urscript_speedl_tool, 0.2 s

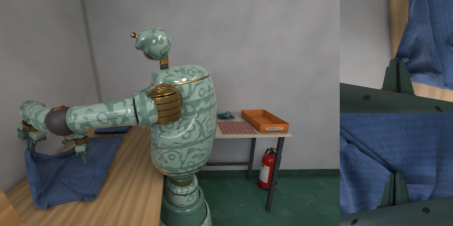R -502 525 783, -2 100 -3, -31 2 95, 2. L -661 357 661, -44 89 12, 83 46 -31, 4. Base. Camera 1357, -1 31 95, 100 4 0

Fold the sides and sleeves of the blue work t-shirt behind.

speedl(in_tool([0.020, 0.071, -0.022, 0.00, 0.00, 0.00]), a=5) # right
rq_move(255) # right
speedl(in_tool([0.000, 0.000, 0.000, 0.00, 0.00, 0.00]), a=5) # left
rq_move(243) # left
set_base([0.000, 0.000, 0.00])
